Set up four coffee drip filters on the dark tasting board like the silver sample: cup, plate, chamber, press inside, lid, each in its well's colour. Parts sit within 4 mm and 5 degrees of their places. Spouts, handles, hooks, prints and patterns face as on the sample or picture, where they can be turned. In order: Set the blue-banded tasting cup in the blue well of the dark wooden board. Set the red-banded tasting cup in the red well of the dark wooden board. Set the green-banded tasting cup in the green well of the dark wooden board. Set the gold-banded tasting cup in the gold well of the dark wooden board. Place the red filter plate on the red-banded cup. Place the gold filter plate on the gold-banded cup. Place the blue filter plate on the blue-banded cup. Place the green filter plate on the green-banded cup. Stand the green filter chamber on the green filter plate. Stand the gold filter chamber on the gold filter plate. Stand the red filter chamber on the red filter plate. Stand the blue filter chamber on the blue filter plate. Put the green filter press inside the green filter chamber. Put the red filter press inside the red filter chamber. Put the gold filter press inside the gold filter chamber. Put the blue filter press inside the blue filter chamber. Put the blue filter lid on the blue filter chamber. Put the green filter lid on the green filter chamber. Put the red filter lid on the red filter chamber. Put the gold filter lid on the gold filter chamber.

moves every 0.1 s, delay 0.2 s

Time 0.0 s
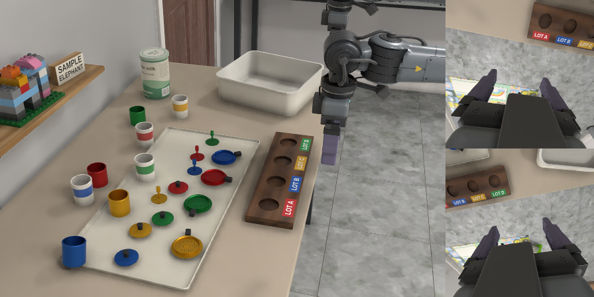C532 R578640604500600500527500596094e667594590 L556647485500600500527500596094e645596469

hold
B502500500
B508500500
B517500500
B525501500
B532501499
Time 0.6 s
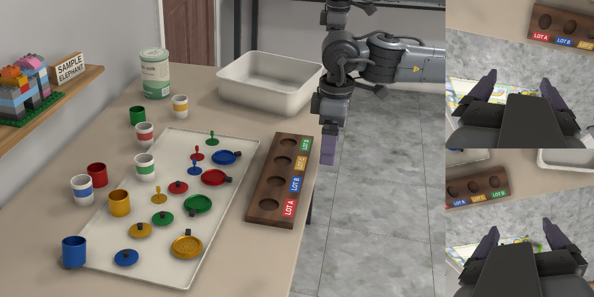C532 R576641604500600500527500596094e666594590 L554647485500600500527500596094e643596469

B539501499
B546501500
B552501500
B557501499
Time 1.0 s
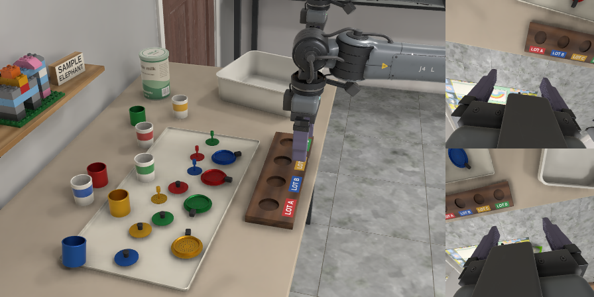C532 R561640608500600500527500596094e653594593 L539647489500600500527500596094e630596472

B561501499
B565501499
B567501499
B568501499
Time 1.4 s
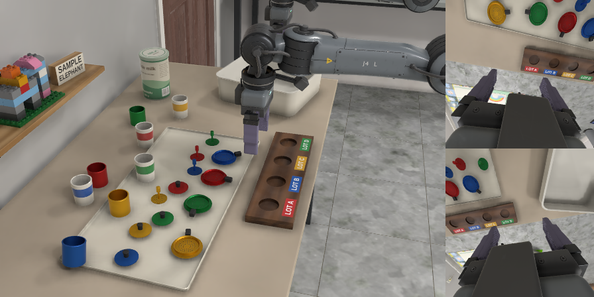C532 R536640615500600500527500596094e629594600 L513647496500600500527500596094e606596479

B569501500
B569501500
B568501499
B565501499
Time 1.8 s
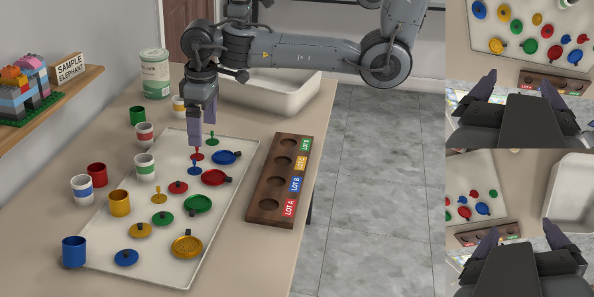C532 R507640623500600500527500596094e599594608 L484647504500600500527500596094e576596487

B561501499
B557501499
B553501500
B547501500
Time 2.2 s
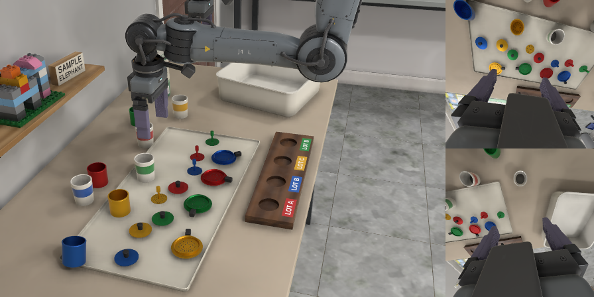C532 R479640631500600500528500596094e571594615 L456647512500600500528500596094e548596494

B540501499
B532501499
B525501500
B518500500
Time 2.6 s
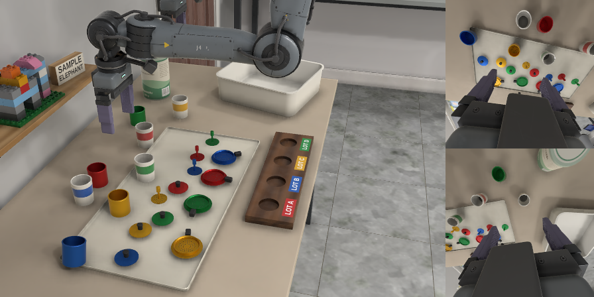C532 R460640637500600500528500596094e551594621 L436647518500600500528500596094e527596500

B510500500
hold
hold
hold
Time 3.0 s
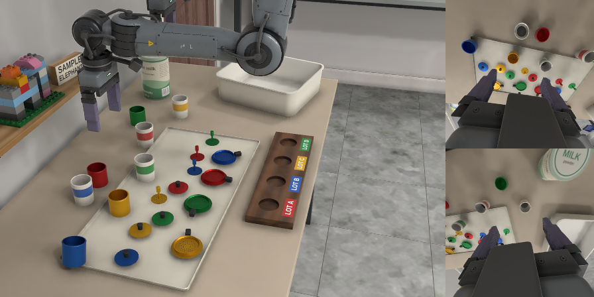C532 R453640638500600500528500596094e543594623 L430647519500600500528500596094e519596502

hold
hold
hold
hold
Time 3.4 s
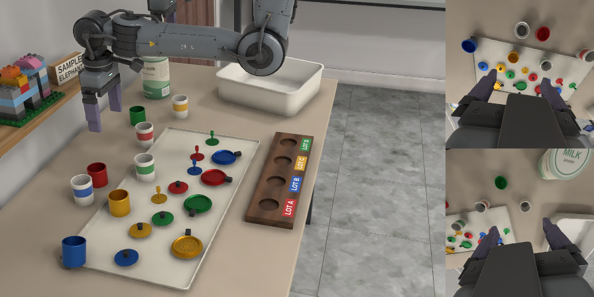C532 R454640638500600500528500596094e543594623 L430647519500600500528500596094e519596502

R500504500e500504500 L500504500e500504500
R500511500e500511500 L500511500e500511500
R501519500e500518500 L500519500e500518500
R500524500e500521500 L500524500e500521500
R500526500e500521500 L500525500e500521500
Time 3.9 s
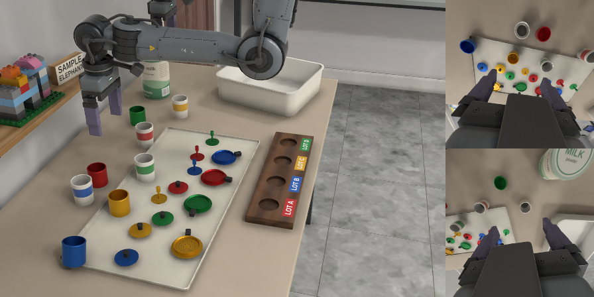C532 R454644638500600500528500596094e543596623 L430651519500600500528500596094e519598502

R500523500e500520500 L500523500e500520500
R500520500e500520500 L500520500e500520500
R500518500e500520500 L500519500e500520500
R500518500e500520500 L500519500e500520500
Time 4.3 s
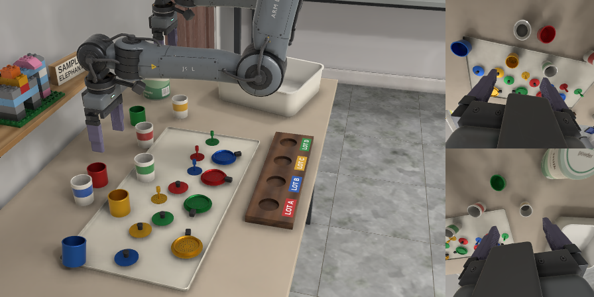C532 R454655638500600500528500596094e543605623 L430661519500600500528500596094e519607502

R500515500e499520500 L500515500e500520500
R500508500e499515500 L501508500e500515500
L500502500
R499500500
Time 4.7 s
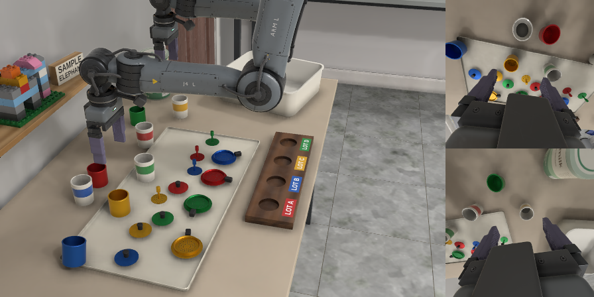C532 R454662638500600500528500596094e543614623 L430669519500600500528500596094e519616502

hold
hold
L495504501500500500496
L488508502500500500487
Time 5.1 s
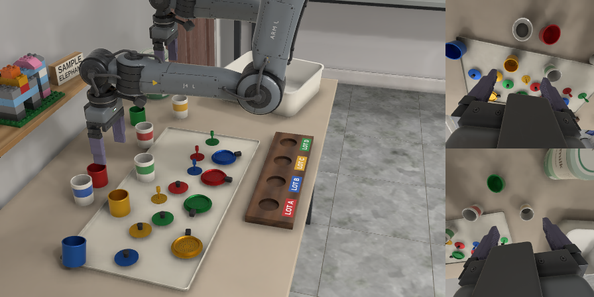C532 R454662638500600500528500596094e543616623 L430669519500600500528500596094e519618502

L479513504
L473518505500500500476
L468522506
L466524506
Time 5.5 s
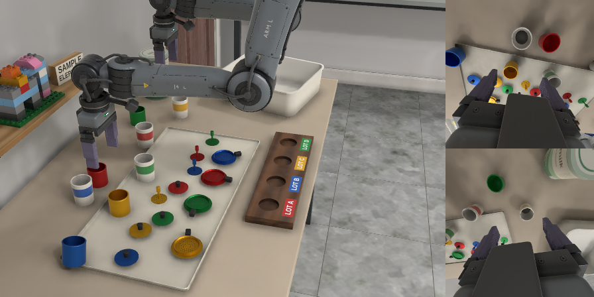C532 R454662638500600500528500596094e543616623 L423673520500600500528500596084e514617503

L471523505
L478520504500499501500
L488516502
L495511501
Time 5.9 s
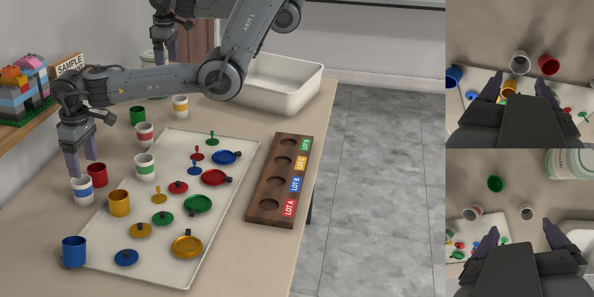C532 R454662638500600500528500596094e543616623 L410684523501600500528500596070e499612506

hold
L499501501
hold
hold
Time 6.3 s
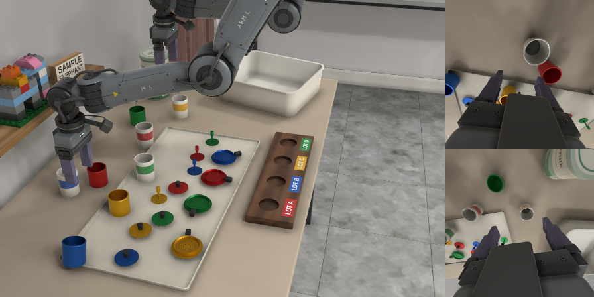C532 R454662638500600500528500596094e543616623 L408688523500600500527500596070e494610507

hold
L499500501501500502500
L498499503502500505500
L496498506502500509500
L495498507503500512500
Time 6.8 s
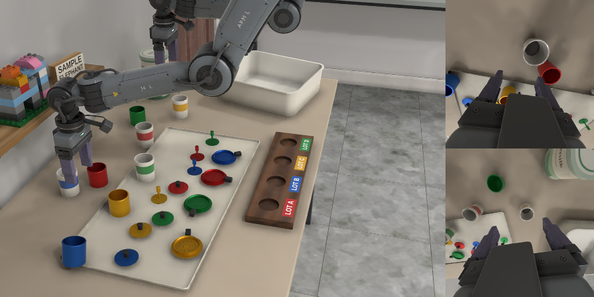C532 R454662638500600500528500596094e543616623 L407688524499600501527500596070e494610508

L493498509504500514500
L493498510505500515500
L492497510505500516500
L492498509504500516500
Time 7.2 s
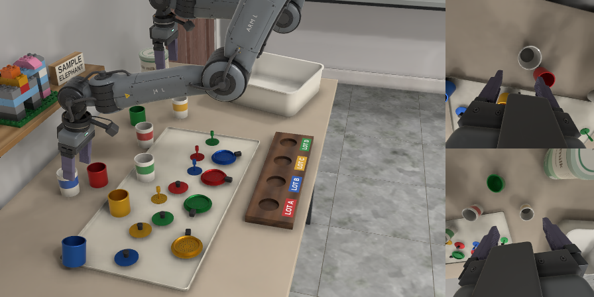C532 R454662638500600500528500596094e543616623 L405687527482598505527500596070e502613508

L493499508504500514500
L494500507504500512500
L495500504502500508500
L498501501501500505500
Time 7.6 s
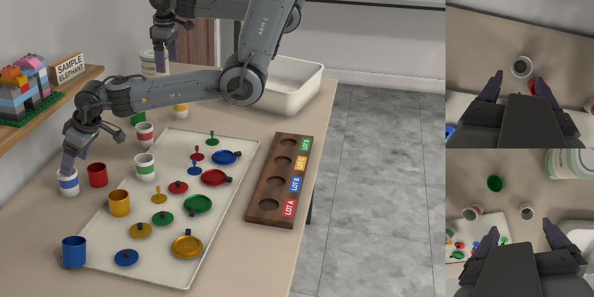C532 R454662638500600500528500596094e543616623 L402686531460591511527500596070e511616508

hold
L500501500
hold
hold
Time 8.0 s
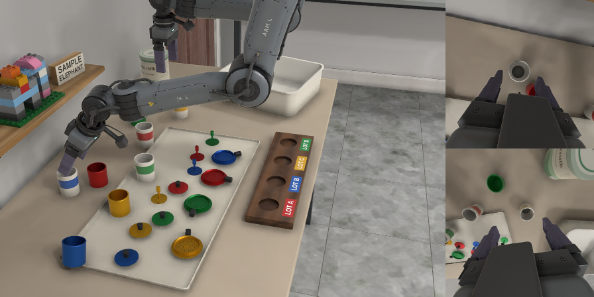C532 R454662638500600500528500596094e543616623 L400686532452587513527500596070e513616508

hold
L496507501
L492514502
L489518502
L489520503
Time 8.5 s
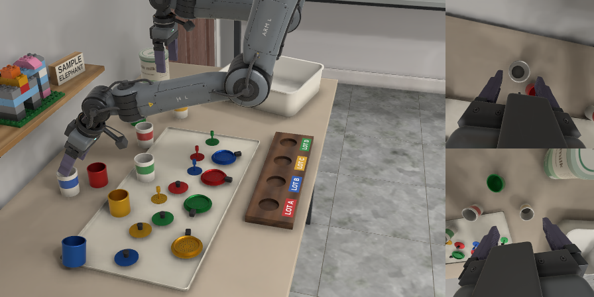C532 R454662638500600500528500596094e543616623 L400687532452587513527500596070e512616508

L491517503
L493513502500500500476
L495508501
L498505501
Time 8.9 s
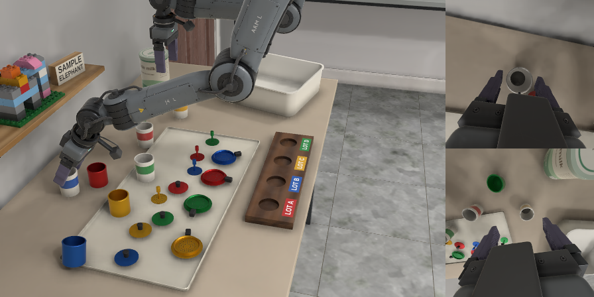C532 R454662638500600500528500596094e543616623 L395695533452587513527500596070e504614509

hold
L500501500
hold
hold
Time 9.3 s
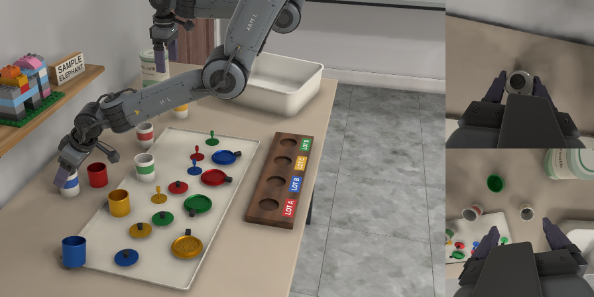C532 R454662638500600500528500596094e543616623 L394698534452587513527500596054e501613510

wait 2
L503494499
L506486498
L509476498
L512468497
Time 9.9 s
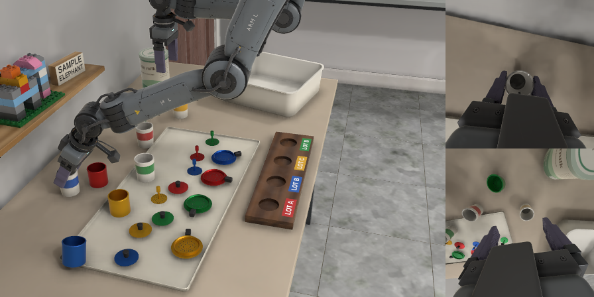C532 R454662638500600500528500596094e543616623 L394697533452587513527500596053e502613510

L512467497
L511471497
L508479497
L504487498
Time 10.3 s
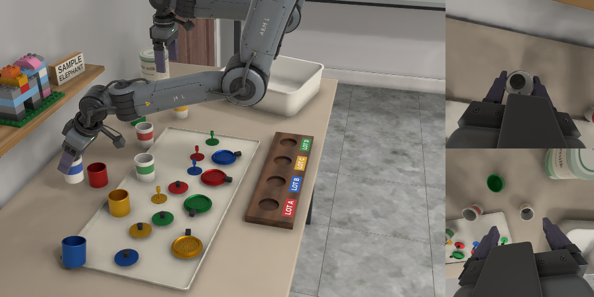C532 R454662638500600500528500596094e543616623 L399685532452587513527500596053e512616508

L501494499
hold
hold
hold
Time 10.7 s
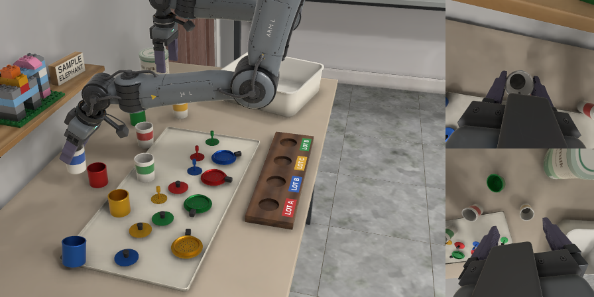C532 R454662638500600500528500596094e543616623 L402678531452587513527500596053e516617507

hold
B496499505
B487498519
B475496537
B466494550
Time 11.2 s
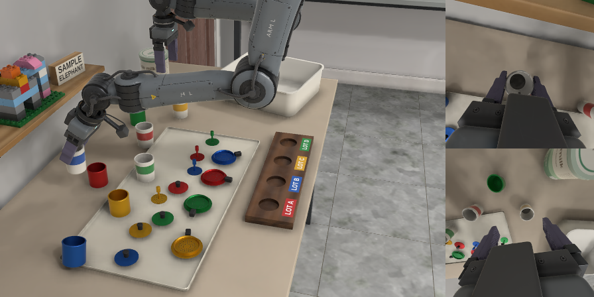C532 R453662638500600500527500596094e543616623 L402678531452587513526500596053e517617507

B463493554
B467493549
B476495536
B488498517
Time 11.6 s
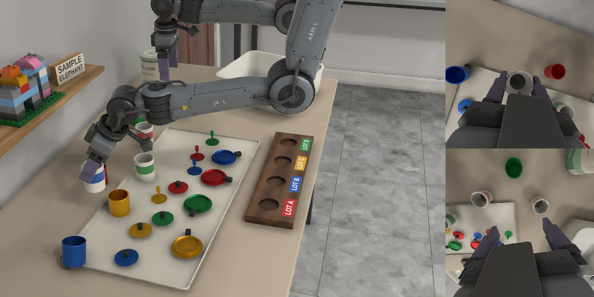C532 R458662621500600500514500599094e547616619 L421678508451587506513500599053e537617501

hold
hold
hold
hold
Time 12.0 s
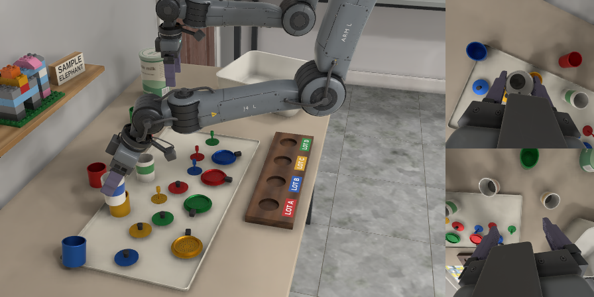C532 R460662614500600500507500600094e550616618 L432678498450587503506500600053e548617499

hold
hold
hold
hold
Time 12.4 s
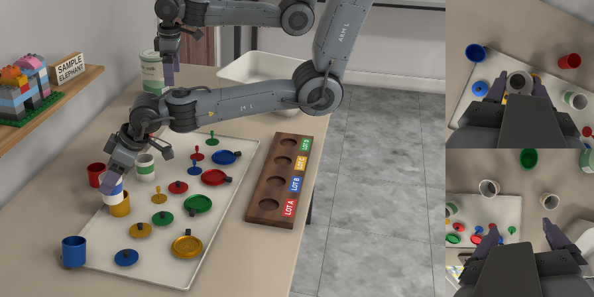C532 R460662614500600500507500600094e550616617 L431678499450587503506500600053e548617499

R498503497500499502500 L508500503
R495507494500497504492 L517501506500499500500
R493512491500495507500 L529502511500498500500
R490516488500494510485 L537502515500497500500
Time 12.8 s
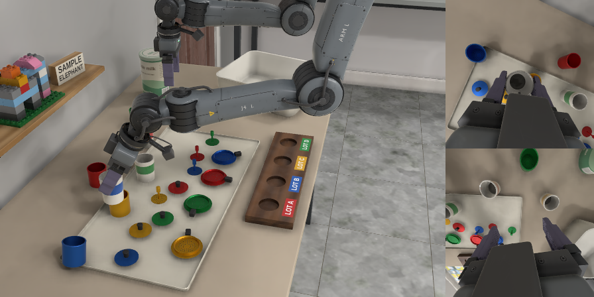C532 R459662614499600500507500600094e550616617 L432678499450587503506500600053e549617499

R487519485500493512500 L545503517500496500500
R486520483500492513478 L549504518500496500500
R485520482500492514500 L550504519500496500500
R485521483499492514500 L550503519500497500500
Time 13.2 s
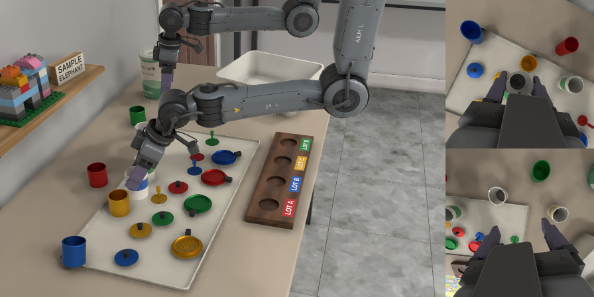C532 R455669608485599499498500600082e553616616 L448679505450587501502500600053e565619500

R485521484498491514500 L550503519500497500500
R485520484498491514500 L550504519500496500500
R487518486498493512500 L550504519500496500500
R489515489498494510497 L550504519500496500500e537486507
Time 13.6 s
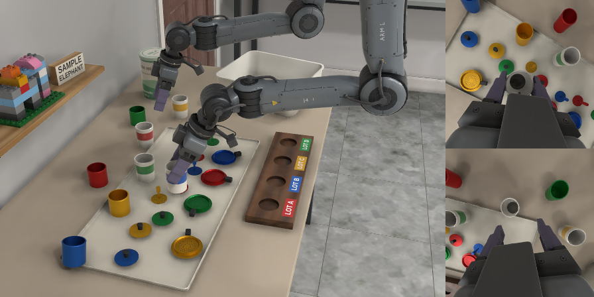C532 R448679601466594495485500599072e556617615 L470681514450587498496500600053e584616499

R492510493498496507500 L550504519500496500500
R495506497499498504500 L550503520500496500500
R498503499499499502500 L549503519500497500500
L550504519500496500500
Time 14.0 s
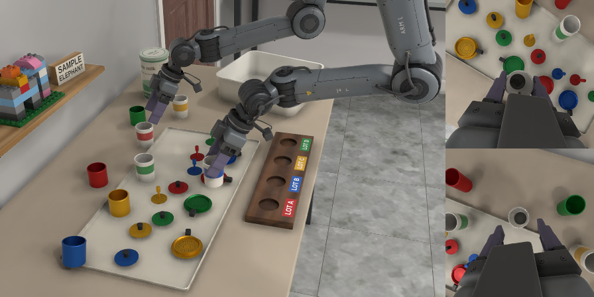C532 R444685596454588489476500597072e557617615 L490682521450587496491500600053e601610501

L550504519500496500500
L549505519500496500500
L543506516500497500500
L534508513500498500500
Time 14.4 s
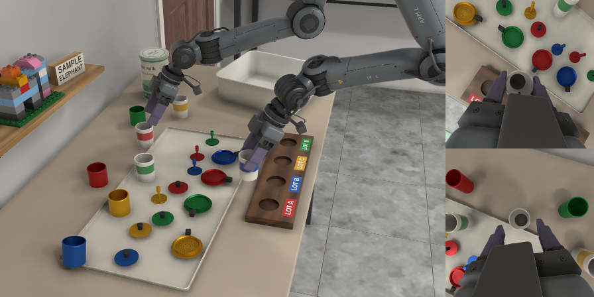C532 R443686595451586487475500597069e557617615 L515684531450587492484500599053e615601504

L522509508500498499500e505496499
L511508504e499502495
L503504501
hold
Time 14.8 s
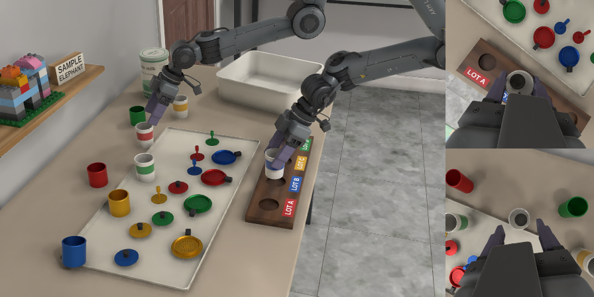C532 R443686596451587487475500597069e557617615 L531687537451587490480500598053e621596505

hold
R500500500 L500500500
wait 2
R496506499 L500503500
R491514497 L499507499
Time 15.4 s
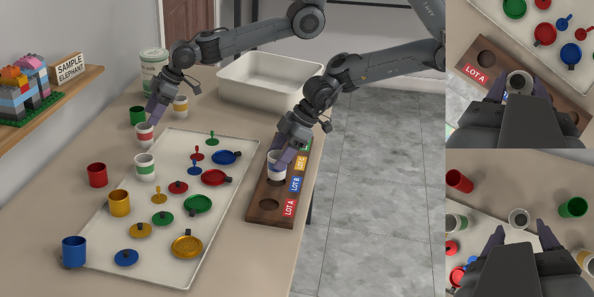C532 R443686596451587487475500597069e557617615 L532689537451587490480500598053e621596504

R488518496 L498510499
R488519496 L499510499
R491517498 L500509500
R493513499500500500477 L501507500
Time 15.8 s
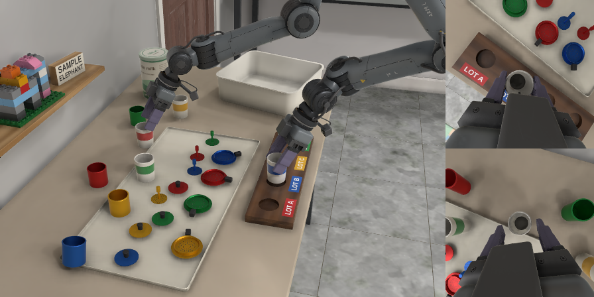C532 R440691594452587487475500597069e552616614 L531691537451587490480500598053e620597504

R495508499 L501505500
R497504499 L500503500500500500511
L500502500
hold
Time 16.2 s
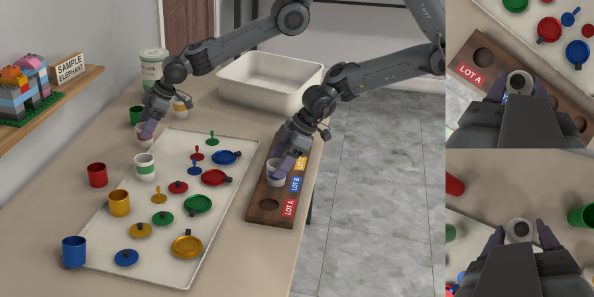C532 R436697594452587487475500597069e545614613 L531695537451587490480500598053e618599505

L500501500500500500500
R500500500
hold
hold
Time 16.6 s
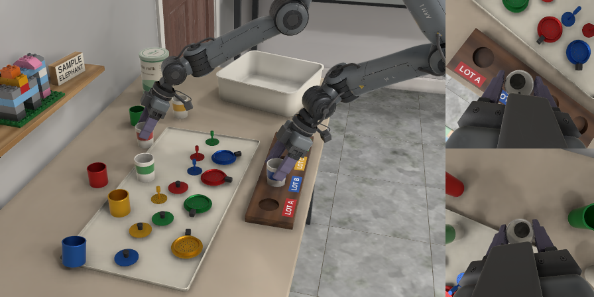C532 R436698594452587487475500597054e545614613 L531695537451587490480500598064e618599504

hold
L510483502
L517467504500501500500
L506467505500504499500
L486475505500509498503
L468486505500513498500
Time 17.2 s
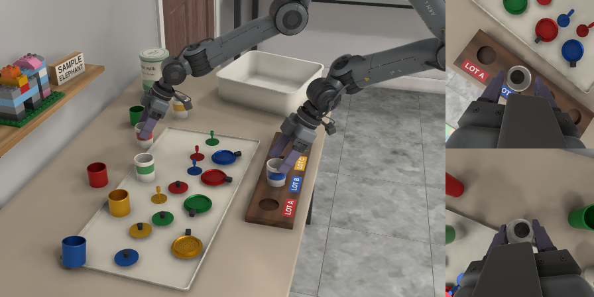C532 R436698594452587487475500597054e545614613 L535688538451587491481500598064e623595504

L459494505500516497504
L455498505500517496500
L455500504500517496500
L456501504500517497500
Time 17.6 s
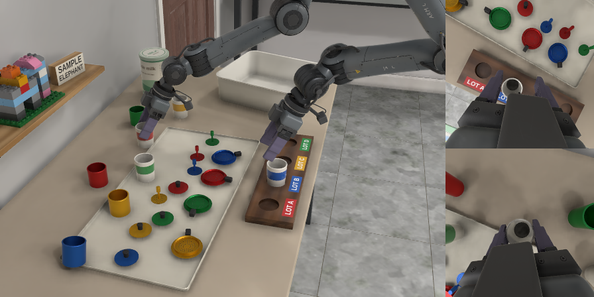C532 R436698594452587487475500597054e545614613 L524681540454589499499500600068e618599502

R500499500 L456501504500517497500
R503493500 L456501504499517497500
R507485500500499500500 L456501503499517497500
R516478495500496500500 L456501503499517496500
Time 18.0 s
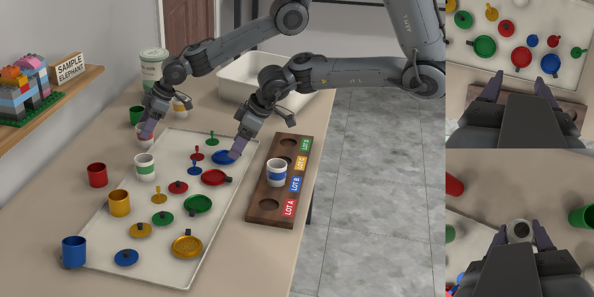C532 R436698594452587487475500597054e545614613 L504681542460591511525500597068e603609499

R525474488500492500500 L457501504499517496500
R532476479500489500500 L457500504498517497500
R536482471500487500500 L456500503498517497500
R538490464500487500500 L456501502498517497500
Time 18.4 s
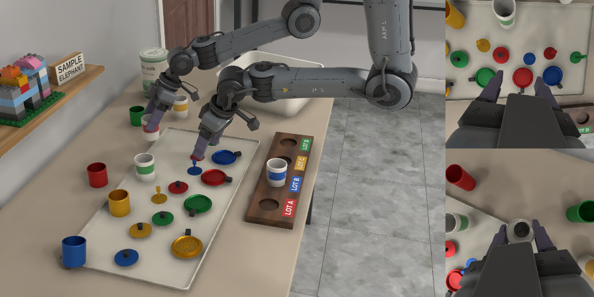C532 R443689591452587484469500595054e555617614 L484682543469593518550500587068e585616502

R538494462500487500500 L456501503498517498500
R538497461500487500500 L456501503498516498500
R538498461500488500500 L458502503498516498500
R537499461500488500500 L463503503498515498500
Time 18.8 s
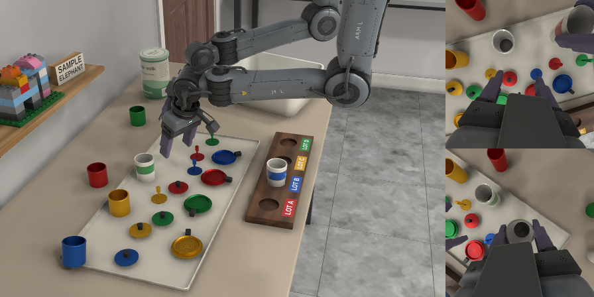C532 R460683576456587476451500587054e569619614 L464682544478595522571500570068e563618509

R538499462499487500500 L470505502498512499500
R539499461499487500500 L481507502498508500500
R539498461500487499500 L492507501499504500500
R538499461500487499500 L498504500
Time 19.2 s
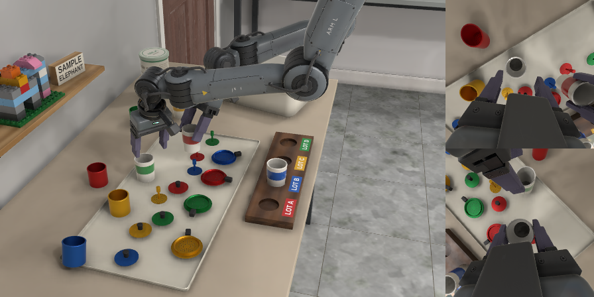C532 R477682559462586468435500576054e579619614 L448684546486596523585500553068e542614512

R538498461500487500500 L499501500500500500500
R538498462500487500500e510498498
R538498462500488500500e508499496
R538499461499488500500
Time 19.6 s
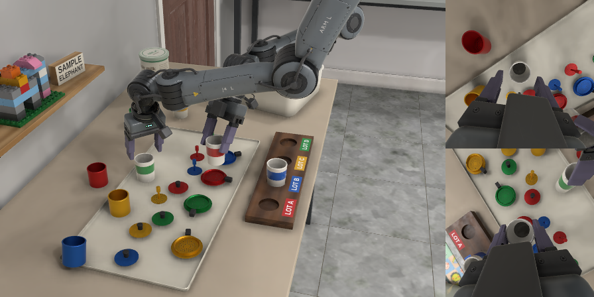C532 R492682544468587462423500564054e584618615 L446686546487597523587500549068e538613511

R539499461499487500500
R538501462500487500500
R537504463500487500500
R531510470500489500500
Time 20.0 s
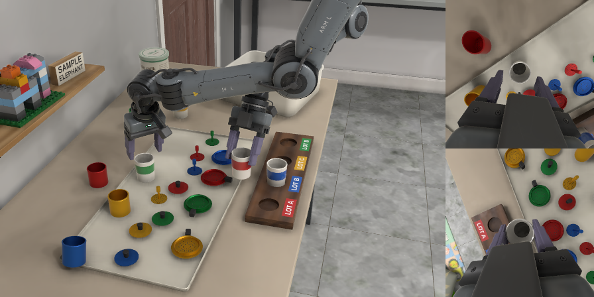C532 R511681525477586455411500546054e586618613 L446686546487597523587500550068e538613511

R523515478500491500500
R512515488500494500500
R505511494500496500500
R502506499
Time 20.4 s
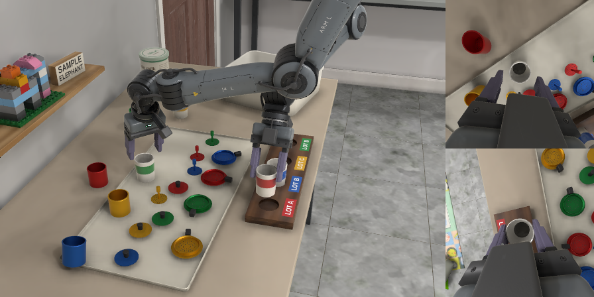C532 R525686511485587453405500530054e585618610 L446686546487597523587500550068e538613511

hold
hold
hold
hold
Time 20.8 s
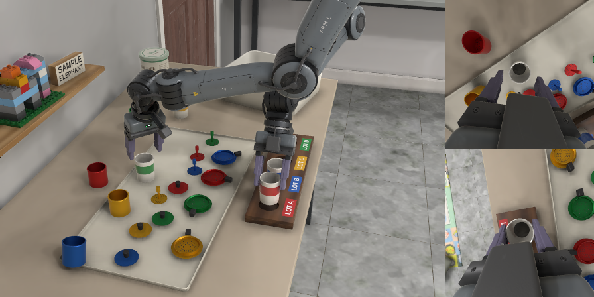C532 R527689510486587452404500526054e584618608 L446686546487597523587500550068e538613511

R500503500 L499507502
R500506501 L499515503
R500508501 L498519504
R500509501 L498520504
R500508500 L498517504
